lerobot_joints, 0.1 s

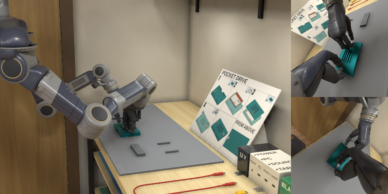R joints 19 56 -61 69 79 -83 -61, 502 -15 39, -1 -1 -100, -14 99 -1, 21, tips 15 28 124, 24 65 125, 6 65 125, -10 40 64, -21 39 58. L joints 30 29 -43 99 34 -84 -18, 500 109 41, -1 0 -100, -76 65 0, 22, tips 15 -28 125, 24 -65 126, 7 -65 125, -10 -40 64, -21 -39 58. Torso joints 587. Base. Camera 110 -1536 575, 28 93 -25, 96 -29 0
{"right_j1.pos": 19.5, "right_j2.pos": 56.1, "right_j3.pos": -60.7, "right_j4.pos": 68.9, "right_j5.pos": 79.2, "right_j6.pos": -82.6, "right_j7.pos": -60.9, "right_grip.pos": 22, "right_thumb_x.pos": 14.7, "right_thumb_y.pos": 28.5, "right_thumb_z.pos": 124.2, "right_index_x.pos": 23.8, "right_index_y.pos": 64.7, "right_index_z.pos": 125.1, "right_middle_x.pos": 6.1, "right_middle_y.pos": 65.1, "right_middle_z.pos": 125.1, "right_ring_x.pos": -10.0, "right_ring_y.pos": 40.2, "right_ring_z.pos": 64.1, "right_little_x.pos": -20.9, "right_little_y.pos": 38.5, "right_little_z.pos": 57.8, "left_j1.pos": 30.0, "left_j2.pos": 28.6, "left_j3.pos": -42.5, "left_j4.pos": 99.0, "left_j5.pos": 34.2, "left_j6.pos": -84.1, "left_j7.pos": -18.0, "left_grip.pos": 23, "left_thumb_x.pos": 15.1, "left_thumb_y.pos": -27.9, "left_thumb_z.pos": 124.7, "left_index_x.pos": 23.6, "left_index_y.pos": -65.2, "left_index_z.pos": 125.8, "left_middle_x.pos": 6.6, "left_middle_y.pos": -65.1, "left_middle_z.pos": 125.2, "left_ring_x.pos": -9.9, "left_ring_y.pos": -40.1, "left_ring_z.pos": 63.7, "left_little_x.pos": -21.0, "left_little_y.pos": -38.9, "left_little_z.pos": 58.2, "t1.pos": 587.5, "forward.pos": 0.0, "left.pos": 0.0, "turn_left.pos": 0.0}

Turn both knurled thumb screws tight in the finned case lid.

{"right_j1.pos": 9.4, "right_j2.pos": 63.5, "right_j3.pos": -59.8, "right_j4.pos": 51.0, "right_j5.pos": 87.6, "right_j6.pos": -95.6, "right_j7.pos": -90.8, "right_grip.pos": 23, "right_thumb_x.pos": 14.8, "right_thumb_y.pos": 28.5, "right_thumb_z.pos": 124.2, "right_index_x.pos": 23.9, "right_index_y.pos": 64.9, "right_index_z.pos": 125.2, "right_middle_x.pos": 6.2, "right_middle_y.pos": 65.9, "right_middle_z.pos": 125.6, "right_ring_x.pos": -10.0, "right_ring_y.pos": 40.3, "right_ring_z.pos": 65.2, "right_little_x.pos": -21.0, "right_little_y.pos": 38.9, "right_little_z.pos": 59.4, "left_j1.pos": 23.1, "left_j2.pos": 23.9, "left_j3.pos": -42.9, "left_j4.pos": 104.6, "left_j5.pos": 9.8, "left_j6.pos": -85.3, "left_j7.pos": 13.1, "left_grip.pos": 23, "left_thumb_x.pos": 15.3, "left_thumb_y.pos": -27.7, "left_thumb_z.pos": 124.7, "left_index_x.pos": 23.6, "left_index_y.pos": -65.1, "left_index_z.pos": 125.8, "left_middle_x.pos": 6.6, "left_middle_y.pos": -65.9, "left_middle_z.pos": 125.2, "left_ring_x.pos": -9.9, "left_ring_y.pos": -40.2, "left_ring_z.pos": 65.6, "left_little_x.pos": -21.1, "left_little_y.pos": -39.0, "left_little_z.pos": 59.8, "t1.pos": 587.4, "forward.pos": 0.1, "left.pos": 0.0, "turn_left.pos": 0.0}
